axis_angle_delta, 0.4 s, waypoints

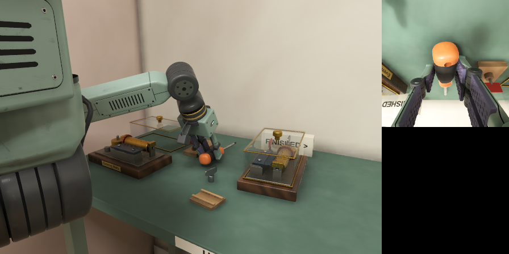R 749 31 855, 50 -5 -86, 11 99 0, 32. Base. Camera 80 -282 1143, 84 47 -28, 48 -88 -3

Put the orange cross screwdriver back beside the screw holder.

position: -0.1 0.1 -0.7; rotation: -0.74 -0.67 0.02 0.2; gripper: 0.0
base: 0.0 0.0 0.0
